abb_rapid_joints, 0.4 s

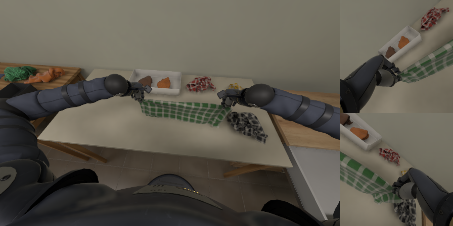R joints 76 59 -85 123 44 -71 69, 515 -213 1016, 3 0 -100, 100 3 3, 0, tips 14 43 124, 22 53 126, 1 51 126, -12 47 122, -27 49 109. L joints 66 60 -74 126 42 -77 69, 503 220 1012, 3 0 -100, -100 -3 -3, 0, tips 16 -40 125, 22 -56 127, 1 -53 126, -13 -47 121, -28 -49 110. Torso joints 765. Base. Head 8 55. Camera 122 10 1465, 57 8 -82, 14 -99 0
T_ROB_R: MoveAbsJ [76.0,59.5,-85.1,123.5,44.0,-71.5,68.9], vmax, fine, tool0;
T_ROB_R: g_MoveTo 0.0;
T_ROB_R: Set_thumb [13.5,43.0,124.2];
T_ROB_R: Set_index [21.8,53.0,126.4];
T_ROB_R: Set_middle [1.1,51.4,125.9];
T_ROB_R: Set_ring [-12.4,46.6,122.1];
T_ROB_R: Set_little [-27.5,48.6,109.1];
T_ROB_L: MoveAbsJ [65.6,59.9,-74.2,125.7,41.5,-77.1,68.8], vmax, fine, tool0;
T_ROB_L: g_MoveTo 0.0;
T_ROB_L: Set_thumb [15.7,-39.8,125.2];
T_ROB_L: Set_index [22.3,-56.4,127.0];
T_ROB_L: Set_middle [0.8,-53.1,126.1];
T_ROB_L: Set_ring [-12.8,-47.3,121.4];
T_ROB_L: Set_little [-27.6,-49.3,109.7];
Set_torso [764.8];
Set_base [0.0,0.0,0.0];
Set_head [7.9,55.0];

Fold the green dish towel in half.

T_ROB_R: MoveAbsJ [77.6,57.7,-84.1,119.4,48.5,-72.1,65.4], vmax, fine, tool0;
T_ROB_R: g_MoveTo 0.1;
T_ROB_R: Set_thumb [20.4,82.1,101.3];
T_ROB_R: Set_index [18.7,26.2,113.4];
T_ROB_R: Set_middle [4.6,39.1,118.7];
T_ROB_R: Set_ring [-12.4,46.5,122.1];
T_ROB_R: Set_little [-27.6,48.6,109.1];
T_ROB_L: MoveAbsJ [67.3,58.4,-73.1,122.1,45.3,-77.5,65.8], vmax, fine, tool0;
T_ROB_L: Set_thumb [20.7,-82.8,101.2];
T_ROB_L: Set_index [18.4,-29.1,114.1];
T_ROB_L: Set_middle [4.5,-39.7,119.4];
T_ROB_L: Set_ring [-12.8,-47.4,121.1];
T_ROB_L: Set_little [-27.5,-49.2,109.7];
